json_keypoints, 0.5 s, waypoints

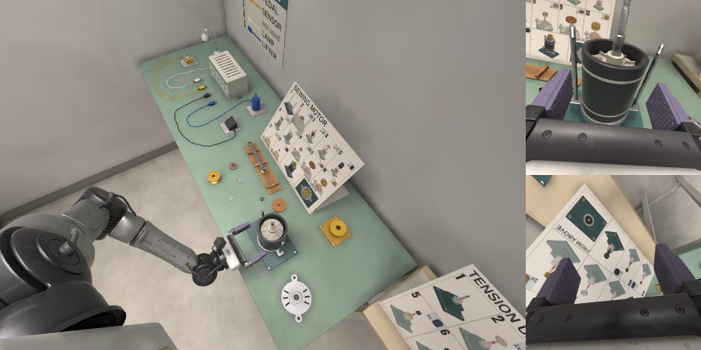R 326 -512 1108, 18 1 -98, -71 69 -13, 94. L 325 203 953, 97 -26 1, -26 -97 0, 94. Base. Head 45 61. Camera 206 46 1731, 34 34 -88, 71 -71 0
{"right": {"points": [304.3, -512.8, 1226.3, 366.9, -551.2, 1115.6, 285.5, -472.8, 1101.0]}, "left": {"points": [208.9, 234.2, 951.2, 310.1, 148.3, 952.8, 339.5, 258.4, 952.9]}, "base": [0.0, 0.0, 0.000], "head": [0.787, 1.066]}

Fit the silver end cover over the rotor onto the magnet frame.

{"right": {"points": [304.1, -512.6, 1226.3, 366.7, -551.0, 1115.6, 285.2, -472.6, 1101.1]}, "left": {"points": [197.4, 222.9, 1010.1, 297.3, 145.3, 1003.8, 323.9, 221.8, 1004.2]}}
